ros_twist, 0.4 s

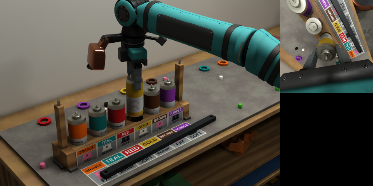R 691 -74 193, 0 0 -100, -79 61 0, 51. Base. Camera 29 897 738, 49 -75 -44, -84 -55 -1

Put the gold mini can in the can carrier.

twist: {linear: {x: 0.002, y: -0.002, z: -0.076}, angular: {x: 0.00, y: 0.00, z: 0.00}}
gripper: {position: 0.041}
cmd_vel: {linear: {x: 0.000, y: 0.000}, angular: {z: 0.000}}
